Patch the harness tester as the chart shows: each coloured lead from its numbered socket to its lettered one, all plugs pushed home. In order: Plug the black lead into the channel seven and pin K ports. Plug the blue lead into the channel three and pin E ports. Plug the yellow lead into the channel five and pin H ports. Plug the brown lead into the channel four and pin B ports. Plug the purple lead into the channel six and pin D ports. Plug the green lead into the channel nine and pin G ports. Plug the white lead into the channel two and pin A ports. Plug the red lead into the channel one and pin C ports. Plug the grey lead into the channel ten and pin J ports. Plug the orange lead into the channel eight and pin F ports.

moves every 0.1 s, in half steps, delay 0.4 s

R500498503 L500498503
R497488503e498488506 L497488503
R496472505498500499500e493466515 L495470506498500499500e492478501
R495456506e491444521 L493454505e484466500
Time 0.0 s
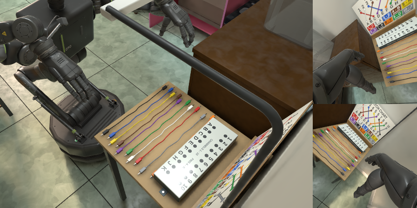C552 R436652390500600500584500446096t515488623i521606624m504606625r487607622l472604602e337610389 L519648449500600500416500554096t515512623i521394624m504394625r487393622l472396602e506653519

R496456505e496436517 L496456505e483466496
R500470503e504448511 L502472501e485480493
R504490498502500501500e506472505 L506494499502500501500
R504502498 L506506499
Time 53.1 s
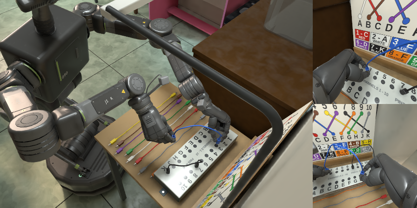C552 R515681359551585509517500402000t517537624i516559626m507545563r490543556l478541551e431625327 L559701370502585448400500496000t516463624i516441626m507455562r490457556l478458550e505656469

L499506502
L497508503
L497508503
L497506503
L499502502
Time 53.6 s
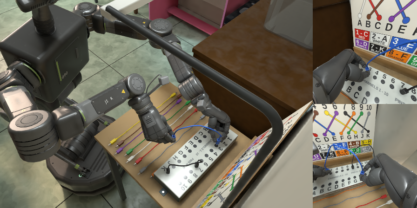C552 R515681359551585509517500402000t517537624i516559626m507545563r490543556l478541551e431625327 L559702370502585448400500496000t516463624i516441626m507455562r490457556l478458550e505657468

hold
Lt501489497i501512496
Lt502487496i502514495
L499502502t502481493i503520492m500500501l501500501
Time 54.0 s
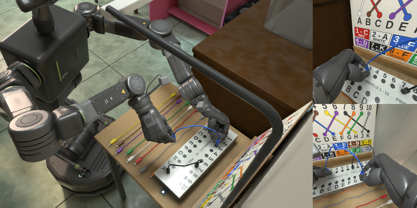C552 R515681359551585509517500402000t517537624i516559626m507545563r490543556l478541551e431625327 L559704370502585448400500496000t516463624i516441626m507455562r490457556l478458550e505658468

Rt501509497 L497508500t502476490i504524490
L496514502t503474488i505526488
L497516503t503473488i505528487
L499514504m500500499
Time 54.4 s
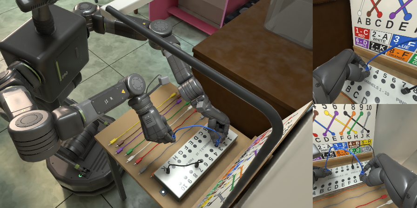C552 R515681359551585509517500402000t517537624i516559626m507545563r490543556l478541551e431625327 L559704370502585448400500496000t516463625i516441626m507455562r490457556l478458550e505658468

L502516501
L500518497
L498520496
L496518499
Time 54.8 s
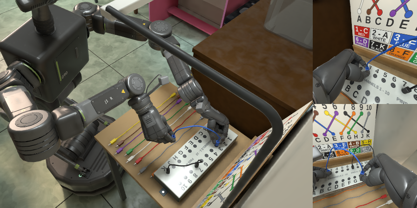C552 R515681359551585509517500402000t516537624i516559626m507545563r490543556l478541551e431625327 L559705370502585448400500496000t517462624i517441626m507455563r490457556l478458551e505659468

L493516502
L495514503
L497508503t501474489
L497502503
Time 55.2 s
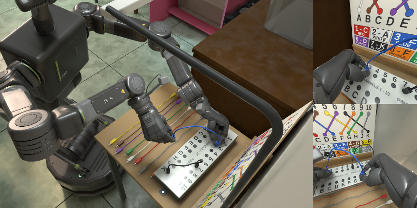C552 R515681360551585509517500402000t516537624i516559626m507545563r490543556l478541551e431625327 L559706369502585447400501496000t517462624i516442626m507455562r490457556l478458551e504660468

L499496502
L497492500
hold
Lt502476490i505524489
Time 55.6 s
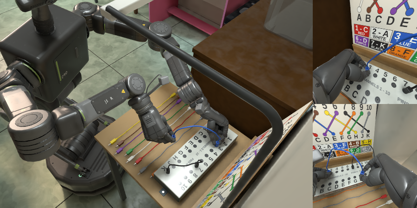C552 R515681359551585509517500402000t516537624i516559626m507545563r490543556l478541551e431625327 L559707370502585447400501496000t517462624i516442626m507455562r490457556l478458551e505660468

Lt501484494i503517494l500500499
Lt501488496i503514495
Lt501489496i502512496
Lt500496499i500504499l500500501
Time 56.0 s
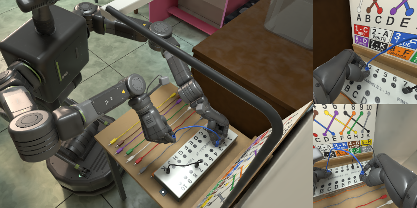C552 R515681359551585509517500402000t516537624i516559626m507545563r490543556l478541551e431625327 L559706370502585448400500496000t516462624i516442626m507455562r490457556l478458551e505660468

L499496502500498500500t500501500i499500500
Li499499500
Lt501501500i500499500
Lt501502499i500498499
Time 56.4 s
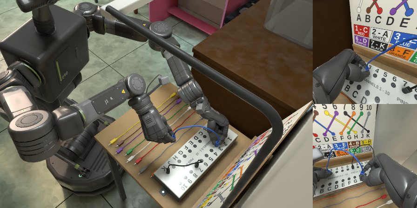C552 R515681359551585509517500402000t516537624i516559626m507545563r490543556l478541551e431624327 L559706370502585448400500496000t516463625i516441626m507455562r490457556l478458550e505660468

L497494503t500506500i499496499m500500502r500501502l501500501
L492478509500502500500t500505500i500496499l500500501e504484511
L488456518i500499500m500501507r500502506l501503504e508472522
L480428528t500501500m499502508r500501504l501502506e510460539
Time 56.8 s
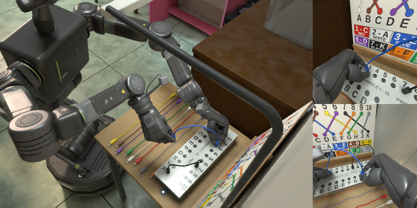C552 R515681359551585509517500402000t516537624i516559626m507545563r490543556l478541551e430624327 L559706369502585448400500495003t515465625i515439626m507455562r490457556l478458551e505659468

Rt500509497 L474412535500502500500e512456543
L467414543504504498500m500499503r500500502e509454549
L465434549510508498500m500500502r500500502l500500502
L462466559517516495500m500500502r500500502
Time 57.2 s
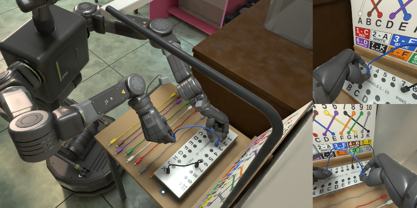C552 R515681359551585509517500402000t516537624i516559626m507545563r490543556l478541551e431625327 L558702371502585448400500496009t515470625i515435625m507455565r490459559l478459553e506656470

L460496568523522493500m500500502r500500502
L458512574528524491500r500500502
L458516574530526491500m500500501l501500501e499484556
R499498502 L456516573530526491500r500501501e496482556
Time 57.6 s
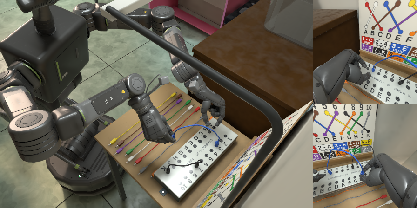C552 R515681359551585509518500402000t516537624i516559626m507545563r490543556l478541551e430625327 L552686379502587450400502499008t515470625i515436626m506456572r490459563l479461558e508647480

R500498503500502500500 L456516573528526491500r500501501e494484555
R515500510500506500500 L456516573528526491500
R533502519500510500500 L456516573529524490500
R556506533500516500500 L456516573530524491500
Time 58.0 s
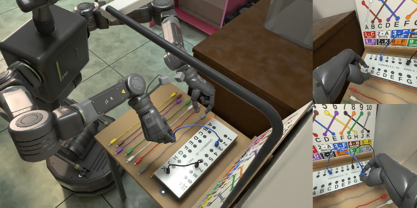C552 R515681359551585509518500402000t516537624i516559626m507545563r490543556l478541551e431625327 L544687394501594466401506515008t515470625i515436626m506456574r490459565l479461559e508644493

R572510541500522500500e579512580 L456516573529524493500
R577516542501524498500e577516586 L456516573529526493500
R567526531500520497500t502511497i501490497 L456518573528526491500
R545548514498512499500t502513496i501488496 L453518573529526490500
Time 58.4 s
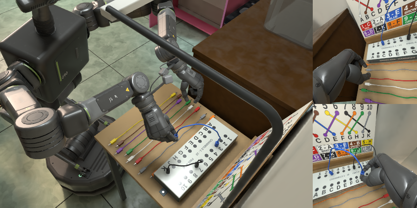C552 R518681361551585507514500401000t516537624i516559626m507545563r490543556l478541551e435625330 L535691410504599485406508534008t515470625i515436626m506457574r490460566l479461560e506641505

R527560499t502515495i502486495 L454516569528524491500e483490540
R510562490t502516494i503483494 L461512554523518493500
R502554491501500498500t501510497i501489497e508554494 L471508538517514495500
R498538496t501509497i501490497e505550491 L485504521510508498500
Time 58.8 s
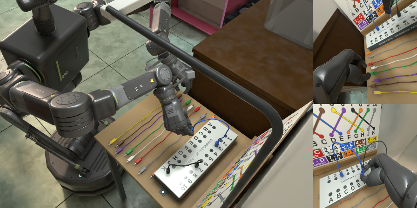C552 R533685369552585500499500400000t516537624i516559626m507545563r490543556l478541551e449629346 L527695425509600504415505552008t515470625i515436626m506457574r490460566l479461560e504640515

R500522497e502536494
R498508499
hold
hold
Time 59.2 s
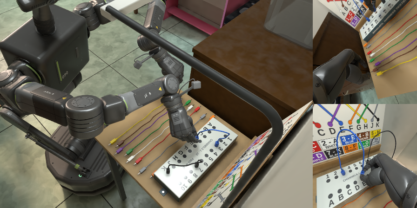C552 R537698368552585498497500400000t516538624i516559626m507545563r490543556l478541551e453638348 L520698438516597518423501564008t515470625i515437626m506457574r490460566l479461560e501638523

hold
R498498499
hold
hold
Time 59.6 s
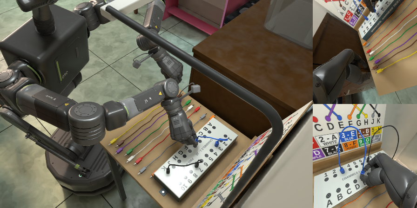C552 R538701368552585498497500400000t516537624i516559626m507545563r490543556l478541551e453643347 L520698439517597520424500565008t515470625i515437626m506457574r490460566l479461560e500638524

R498498496 L498498496
L497498495
hold
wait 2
R496500499
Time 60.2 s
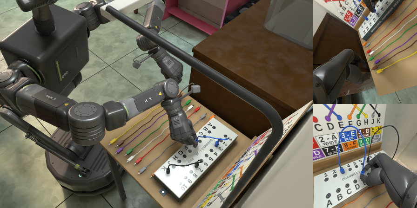C552 R538701368552585498497500400000t516537624i516559626m507545563r490543556l478541551e453643347 L520698439517597520424500565008t515470625i515437626m506457574r490460566l479461560e500638523

R496504499
R496508499
R497508500
R497508500
R497508500e503518500
hold
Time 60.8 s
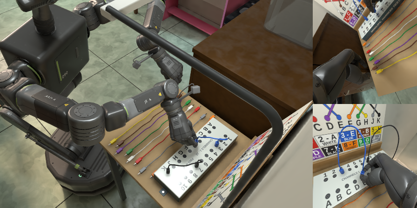C552 R537702367552585498497500400000t516537624i516559626m507545563r490543556l478541551e453643347 L519698438517597520424500565008t515470625i515437626m506457574r490460566l479461560e501638523

R498504499i501489496
Rt501512496i502487495
Rt501514495i502485494
R497500500t502516494i503483494
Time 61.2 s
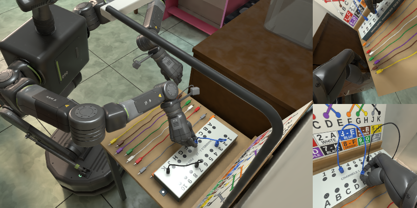C552 R537704368552585498497500400000t516537624i516559626m507545563r490543556l478541551e453645347 L519698438517597520424500565008t515470625i515437626m506457574r490460566l479461560e501638523

Rt502520492i503479492
R497506500t503525489i505474489
R499512502i505473488
R496516502
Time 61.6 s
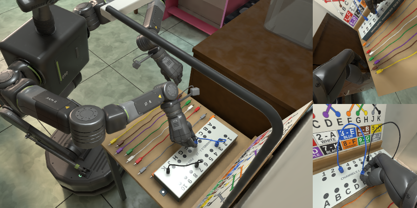C552 R537704367552585498497500400000t516537624i516559626m507545563r490543556l478541551e453646347 L519698438517597520424500565008t515470625i515437626m506457574r490460566l479461560e501639523

R496516502t502525489e500522500
R498518499e500530497
R500520497e502528501
R501520498e503522503
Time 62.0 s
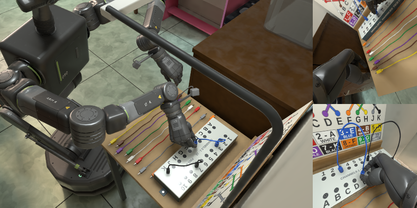C552 R537705367552585498496500400000t516538624i516559626m507545563r490543556l478541551e453646347 L519698438517597520424500565008t515470625i515437626m506457574r490460566l479461560e501639523

R503516500e503512505
R500516503
R497516503
R496512502
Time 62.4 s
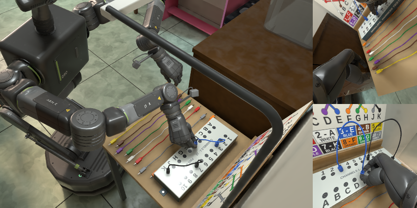C552 R537707368553585498497500400000t517538624i517559626m507545563r490543556l478541551e453650346 L519698438517597520424500565008t515470625i515437626m506457574r490460566l479461560e501639523

R497506500
R498500499
R498496499
R497494500
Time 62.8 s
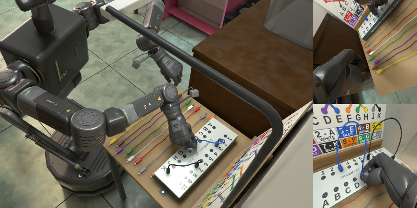C552 R537707368553585498496500400000t517538624i517559626m507545563r490543556l478541551e453651347 L519698438517597520424500565008t515470625i515437626m506457574r490460566l479461560e501638523

R497496500
Rt502521491i503477490
Rt502514495i502484494
Rt501511496i500487495
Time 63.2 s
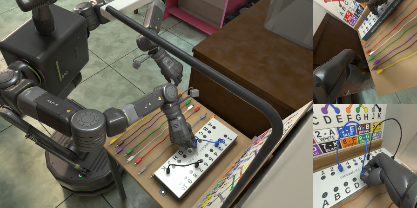C552 R537706368552585498496500400000t516538624i517559626m507545563r490543556l478541551e453650346 L519699438517597520424500565008t515470625i515437626m506457574r490460566l479461560e501639523

Rt502511496
hold
Rt503510497i502488496
R497498500500502500500t501505499i501495499 L497500500503500497500
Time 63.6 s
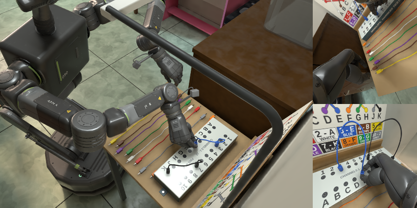C552 R537706368552585498497500400000t515538624i519559626m507545563r490543556l478541551e453650346 L519698438517597520424500565008t515470625i515437626m506457574r490460566l479461560e501638523

Rt499500500i500501500 L497504497509502492500
R497498500500502500500t500499500i500501500 L495510496517504488500
Rt500498500i500501500 L494514495524504483500
Rt500498500i499502500 L494518495528506479500
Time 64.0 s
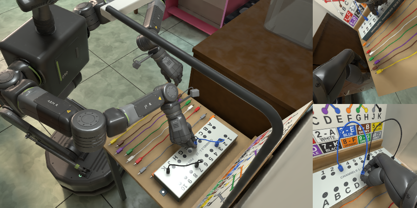C552 R537706368552585498497500400000t515537624i516559626m507545563r490543556l478541551e453650346 L519698438517597520424500565008t515470625i515437626m506457574r490460566l479461560e501638523

Rt500496500i499504500 L494518495529506477500
R493482502 L495520496529506477500
R485462509500498500500i500501499m500499505r500498503l500500503 L495518496528506479500
R476432517t500498500m500499504r501497504l500499503 L494518495528506479500e510498431
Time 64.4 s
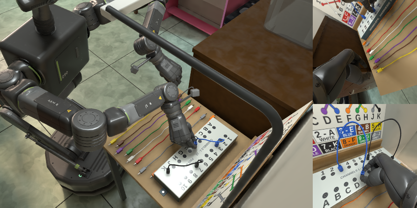C552 R537706368552585497495500400003t514536624i516561626m507545563r490543556l478541551e454650347 L519700438524592529425499566008t515470625i515437626m506457574r490460566l479461560e503638517

R465412523m499499508r500500505l501498506 L493518497527506476500
R454410522499496502500t501499500i500499500m499500505r500500503l501499503e488444490 L495520496527506476500
R441430519499492507500r500500502l500500503 L494522498528506479500
R424462511496484515500m500500502r500500502l500500502 L497516497524506483500
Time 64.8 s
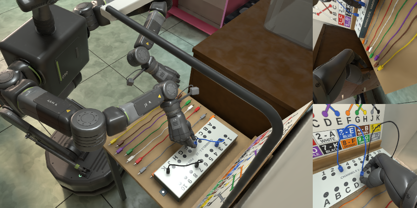C552 R536703369552585498496500400008t514532624i515565626m507545564r490542557l478541552e453648346 L519704438540580545428497569008t515470625i515437626m506457574r490460566l479461560e506638504

R409492504494476521500m500500502r500500502 L497510497519504487500
R400512499493472525500m500500502r500500502e459490452 L498506499510502490500
R396518498493470528500m500500502r500500502l500500501e457490452
R396520498493470528500m500500502e455492453
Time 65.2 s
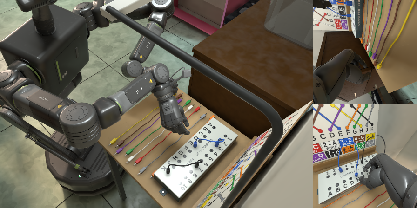C552 R527687373551586499499499400008t515531624i515564625m506544571r490541562l478540557e450638343 L519708438553562557430495571008t515470625i515437626m506457574r490460566l479461560e507639490

R396520498493470528500r500500502e458494460
R395518499491470526500r500499501l501499501e457474467
R396518498491470526500e457468473 L497498500
R395520499493470528500e459476474
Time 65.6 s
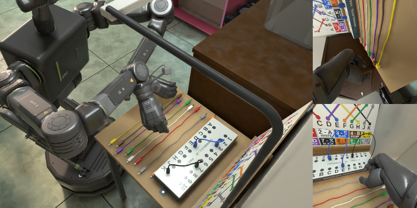C552 R508688374536593503518496402008t515531624i515564625m506543573r490541564l478540558e442635333 L519709438559553561431493572008t515470625i515437626m506457574r490460566l479461560e507641485

R398520499493470528500
R412518501494474523500e468488479
R433510500496482517500e476476491
R460506501497490510500e487478500
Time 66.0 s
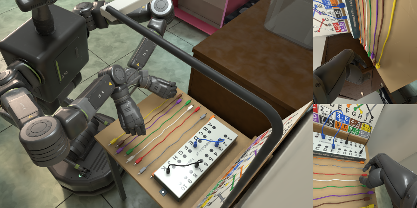C552 R486692373519598503539495408008t515531624i515563625m506543574r490540566l479539560e433631326 L519709438559553561431493572008t515470625i515437626m506457574r490460566l479461560e507640485

R482502500498496506500
R496498502
hold
hold
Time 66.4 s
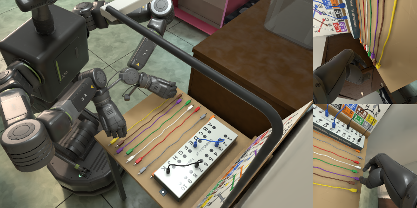C552 R467695373503600501555499417008t515531624i515563625m506543574r490540566l479539560e426628323 L519709438559553561431493572008t515470625i515437626m506457574r490460566l479461560e507640485

hold
hold
R499498504 L499500504
hold
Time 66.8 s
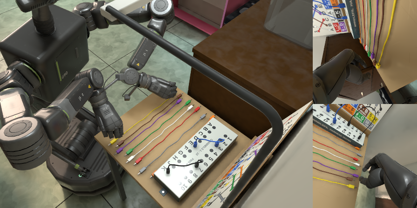C552 R465696373500600500557500418008t515531624i515563625m506543574r490540566l479539560e426626323 L519709438559553561431493572008t515470625i515437626m506457574r490460566l479461560e507641485

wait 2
L497524500500502500500
L497548500e503528487
L497550500e503528484
L499532502500500500500
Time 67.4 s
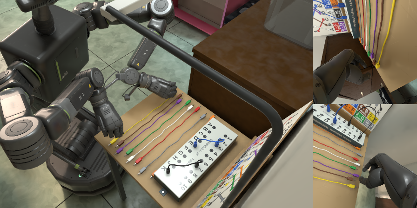C552 R465696373500600500557500418008t515531624i515563625m506543574r490540566l479539560e426626323 L519710438558553561431493572008t515470625i515437626m506457574r490460566l479461560e507641485

R499498502 L495516506500496500500
L492508509500490500500
L492506506500486500500
L493506505500486500500
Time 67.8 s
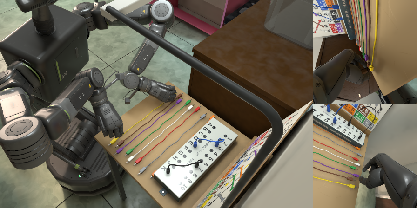C552 R465696373500600500557500418008t515531624i515563625m506543574r490540566l479539560e426626323 L519717438559553561432493573008t515470625i515437626m506457574r490460566l479461560e508645483

hold
hold
hold
Lt500495500i501506500
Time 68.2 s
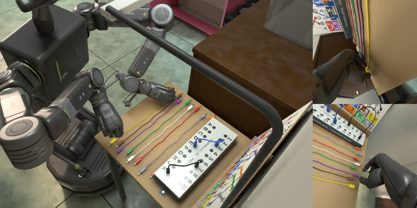C552 R465696373500600500557500418008t515531624i515563625m506543574r490540566l479539560e426626323 L518720439555553564427493568008t515470625i515436626m506457574r490460566l479461560e508648481

L499502504500498500500
Lt500495500i501507500
Lt499495500i501508499
Lt499495500i501509499
Lt500499499i501506498
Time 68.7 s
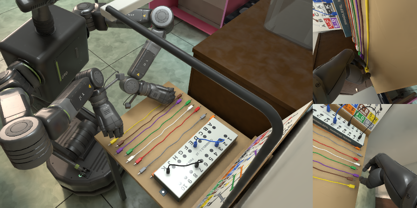C552 R465696373500600500557500418008t515531624i515563625m506543574r490540566l479539560e426626323 L517720439553553566425493566008t515469625i515436626m506457574r490460566l479461560e508649481

Lt501492497i502513496m500500499r500500499l500500499
L497500503499500504500t502485494i503519493m500500497r500500497l500500497
L496490502494500508500t502479492i504523491
L493478502487500513500t502480492m500500497r500500497l501500497
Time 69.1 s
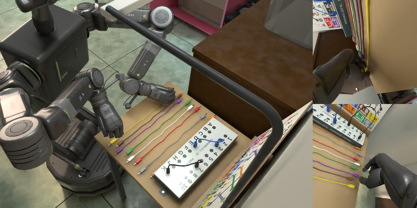C552 R465696373500600500557500418008t515531624i515563625m506543574r490540566l479539560e426626323 L518720439553553566425494565001t515464625i515440627m506457574r490460566l479461560e508649480

L493466502479498516500t502483494i503519493m500500497r500500497l501499497
L492460501472498521500t503489497i500513495m500500497
L491466498468496523500t503492498i499511496m500500497r500500497l500500498e497478567
L491478498467492522500t504491497m500500497r500499497l500500498e497486564
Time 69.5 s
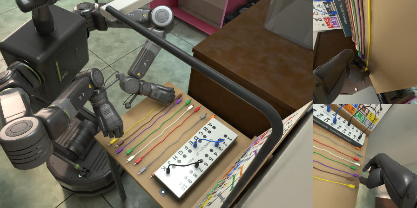C552 R465696373500600500557500418008t515531624i515563625m506543574r490540566l479539560e426626323 L517720439552555565425493565000t515463624i516442626m506456572r490460563l479461557e508649482

L491484498465490521500m500500497l500500498
L493486499465492521500m500500497r500499498l500499498
R497500503496498505500 L493486499465492521500
R498504506491496511500 L493488499466492519500t501489497i502510497m500499498r500499498l500499499
